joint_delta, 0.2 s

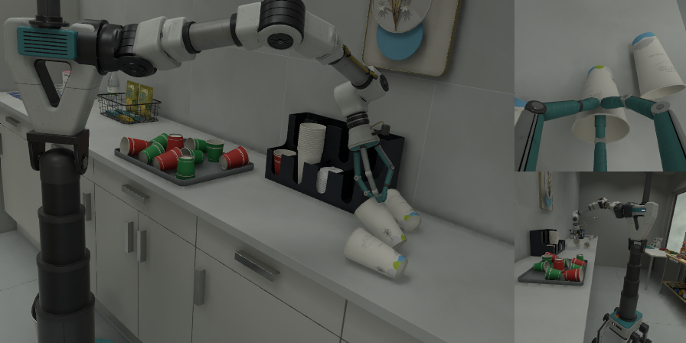R joints 52 120 -90 78 -96 67 46, 3 -865 1027, -39 -33 -86, -23 94 -25, 3, tips 0 -8 198, 7 4 197, -6 4 198. Torso joints 474. Base. Camera -1255 -539 1486, 95 0 -31, 3 -100 8

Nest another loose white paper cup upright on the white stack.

R500524520484514519459497t500502500i499499500m502499499 B500500500
